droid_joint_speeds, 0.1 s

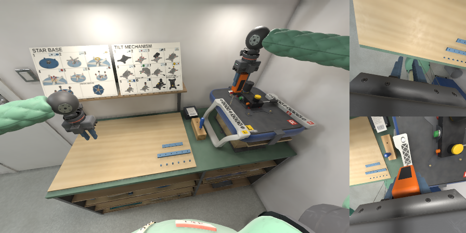R joints 116 67 -108 110 101 -92 37, 697 -422 1223, 0 0 -100, 9 -100 0, 42. L joints 85 78 -90 134 85 -87 60, 534 369 1061, 0 0 -100, 6 -100 0, 26. Torso joints 768. Base. Head -6 43. Camera 142 -10 1532, 72 -7 -69, -10 -100 0

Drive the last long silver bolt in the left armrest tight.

[-0.07, -0.44, -0.12, -0.62, 0.03, 0.08, -0.08, 0.71, 0.00, 0.00, 0.00, 0.00, -0.01, 0.00, 0.00, 0.76, 0.004, 0.000, 0.000, 0.00, 0.00, 0.00]
